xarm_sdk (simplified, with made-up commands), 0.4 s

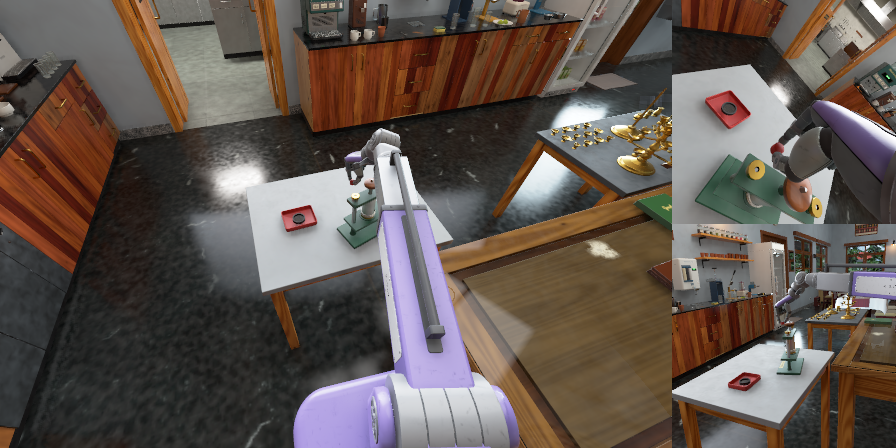R 759 -64 286, 0 1 -100, 93 37 0, 0, tips 15 35 121, 16 63 122, 7 33 70, -8 29 64, -17 31 56. Base. Head -12 49. Camera 33 154 920, 64 -14 -75, -21 -98 0
arm.set_servo_cartesian([758.9, -64.2, 285.9, 180.0, -0.5, 111.9])
arm.set_gripper_position(0)
arm.move_thumb(14.8, 34.6, 121.0)
arm.move_index(15.8, 62.7, 122.2)
arm.move_middle(6.7, 32.7, 70.1)
arm.move_ring(-7.8, 28.6, 64.0)
arm.move_little(-17.1, 31.1, 56.2)
base.move(0.0, 0.0, 0.0)
head.move(-12.2, 49.0)

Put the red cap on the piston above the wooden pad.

arm.set_servo_cartesian([761.9, -133.2, 318.2, 180.1, -0.4, 111.9])
arm.move_thumb(15.7, 46.9, 118.5)
arm.move_index(17.5, 50.0, 119.2)
arm.move_middle(6.6, 31.9, 70.5)
arm.move_ring(-7.9, 28.6, 62.7)
arm.move_little(-16.3, 30.3, 57.3)
base.move(-0.1, 0.0, 0.0)
